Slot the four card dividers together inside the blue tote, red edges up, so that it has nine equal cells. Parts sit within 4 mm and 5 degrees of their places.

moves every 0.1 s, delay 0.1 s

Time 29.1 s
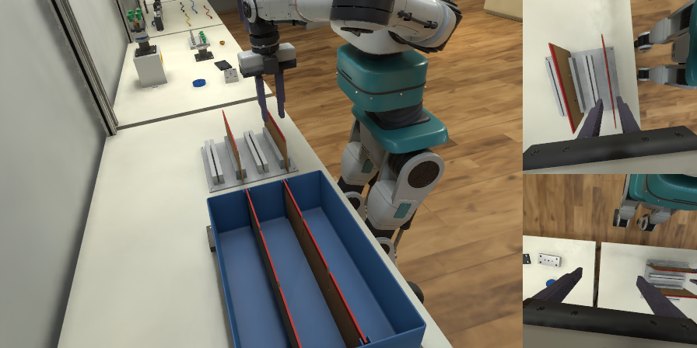C536 R482571542500600500518500402128e522508606 L497608457500600500597500524032e535530392

L498501515e493496511
L499500508
L499500504
hold
L500500500
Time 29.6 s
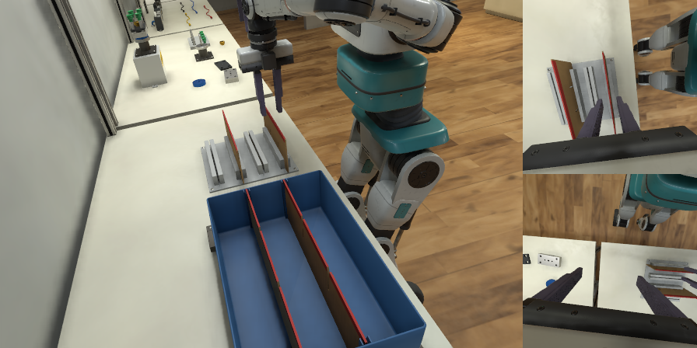C536 R482571542500600500518500402128e522509606 L496609464500600500597500524032e530529398

hold
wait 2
L500506500
L500514500
L500524500
L500531500
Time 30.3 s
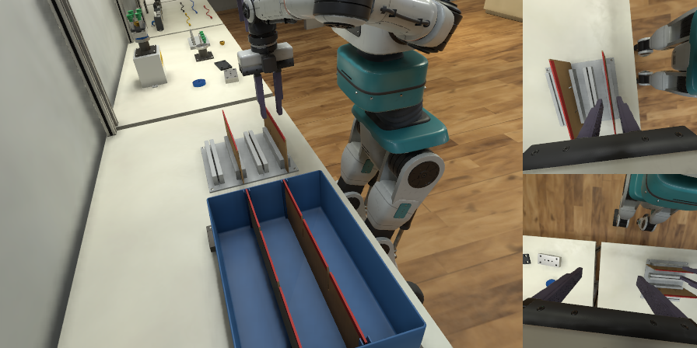C536 R482571542500600500518500402128e522509606 L496611464500600500597500524032e530530398

L501534500
L501532500
L500524500
L500515500
L500507500e499499502
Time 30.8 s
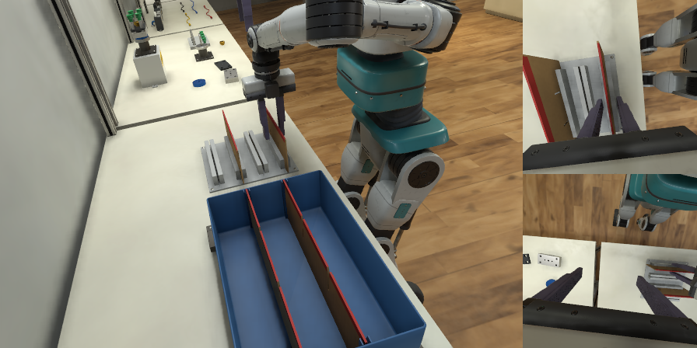C536 R482571542500600500518500402128e522509606 L496628464500600500597500524032e526538399

Le500497501
hold
L500499499500500500468
hold
hold
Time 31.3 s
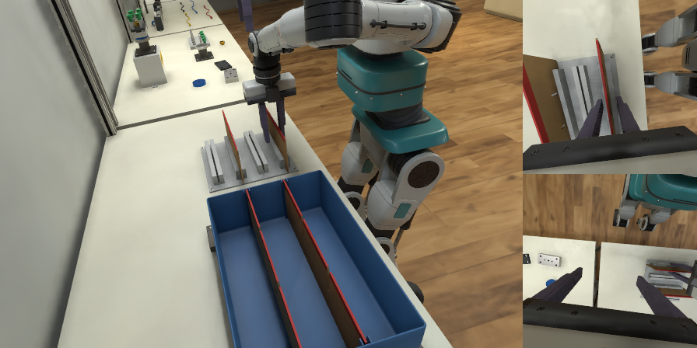C536 R482571542500600500518500402128e522509606 L496630464500600500597500524032e526538399

hold
hold
hold
hold
hold
L500493500
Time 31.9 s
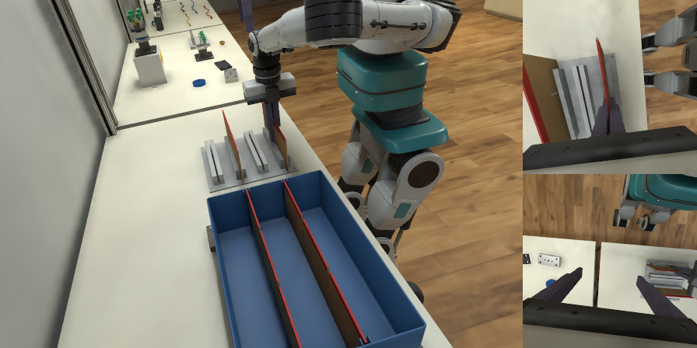C536 R482571542500600500518500402128e522509606 L496629464500600500597500524003e526538399

L500484500
L500472501
L500463500
L500456499
L501454497
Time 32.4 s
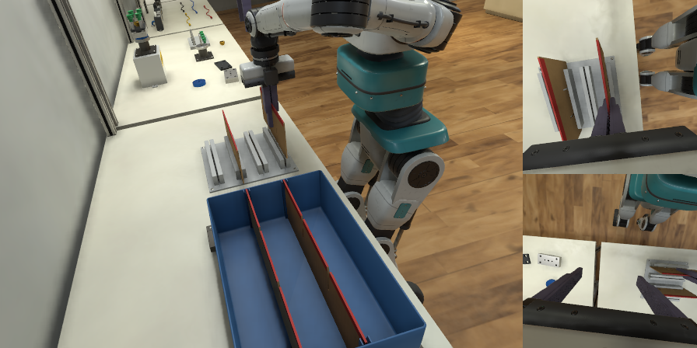C536 R482571542500600500518500402128e522509606 L496616464500600500597500524003e528533398

L502459490e515483494
L504468482
L504482481
L504493485
L502499492
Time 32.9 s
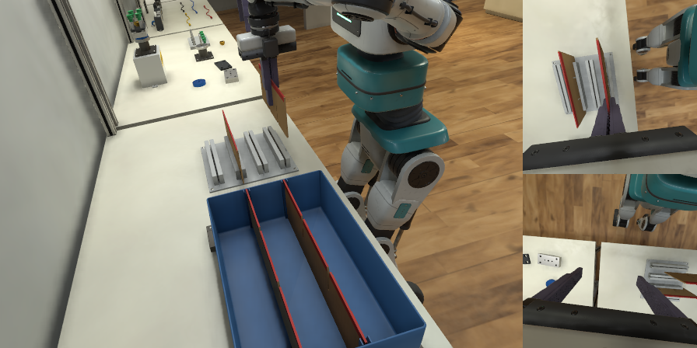C536 R482571542500600500518500402128e522509606 L498599457500600501597500524003e537526393

hold
hold
hold
L499500491500499500500
L499500481500497500500
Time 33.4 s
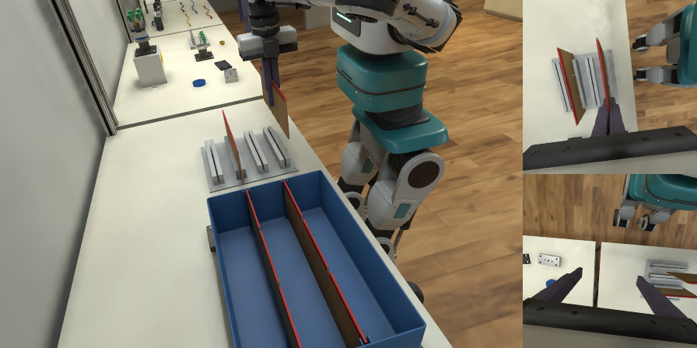C536 R482571542500600500518500402128e522509606 L498599455500600500597500524003e538526392

L499501471500491500500
L499501465500485500500
L499500464500482500500e522504483
L499500466499482500500
L499500467499481500500
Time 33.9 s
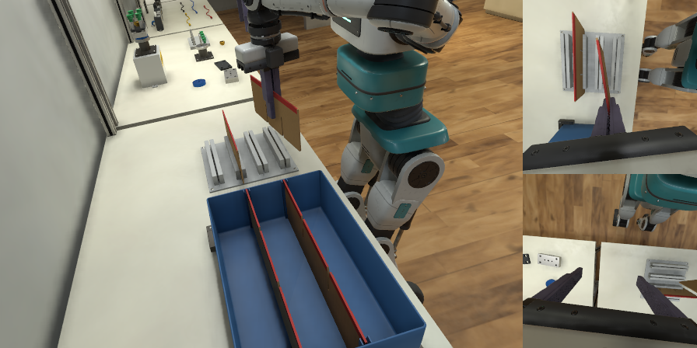C536 R482571542500600500518500402128e522509606 L498599438500600501589500546003e548530383

L499500467499481500500
L499500467499481500500
L499500467500481500500
L499500467500481500500
L499500467499482500500
